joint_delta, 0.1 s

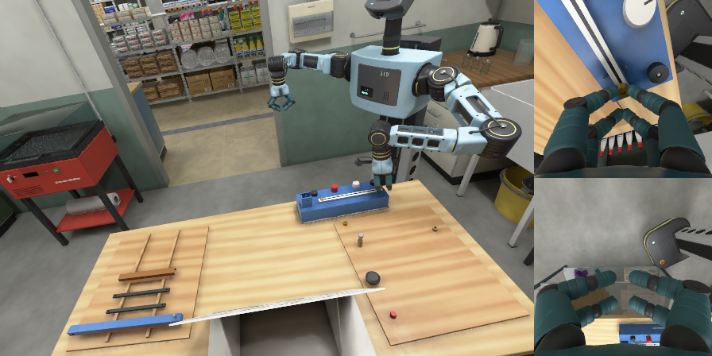R joints 95 87 -81 126 -81 101 70, 362 -340 234, 0 0 -100, -87 50 0, 13, tips 19 -15 109, 19 14 109, -19 15 109, -19 -15 109. L joints 57 62 -68 126 -106 101 -85, 358 242 93, -10 13 -99, -83 -56 1, 8, tips 19 12 130, 19 -12 131, -19 -5 130, -19 5 130. Torso joints 715. Base. Camera 1083 678 770, -39 -70 -60, -81 57 -14

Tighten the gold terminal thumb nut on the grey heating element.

R500500500501500500501499t500501500i500500500m500499500r500500500 L503502496504494500451492t499478489i500534477m500530478r500469477 B500500500
